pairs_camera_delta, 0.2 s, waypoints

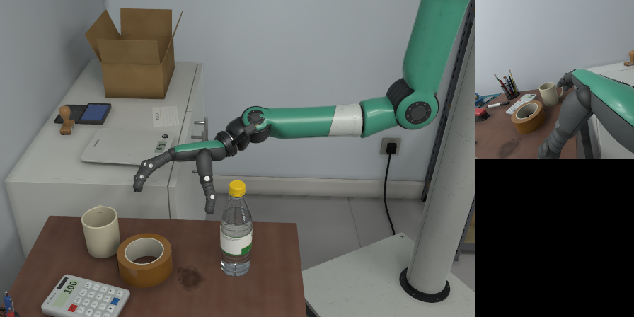R -143 87 1152, -30 91 -28, -95 -31 -1, 119, tips 21 -26 145, 30 141 146, 6 142 148. Camera 785, 2 -84 -54

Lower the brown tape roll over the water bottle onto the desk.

position x=-1 y=+2 z=-8 rotation rx=+4.7 ry=-7.1 rz=+2.0 thumb thumb_x=+0 thumb_y=+0 thumb_z=+0 index index_x=+0 index_y=+0 index_z=+0 middle middle_x=+0 middle_y=+0 middle_z=+0
